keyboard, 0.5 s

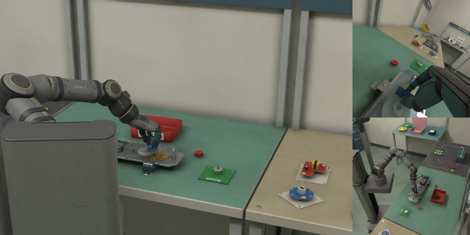R -70 747 1627, 12 95 29, 93 -1 -36, 4, tips 13 26 104, 13 49 105, 6 38 53. Base. Camera 1664, 0 38 93, 100 0 0

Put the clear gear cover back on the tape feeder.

> a12 r23 w11 k1 q4 z6 thumb -1 -9 1 index -1 10 1
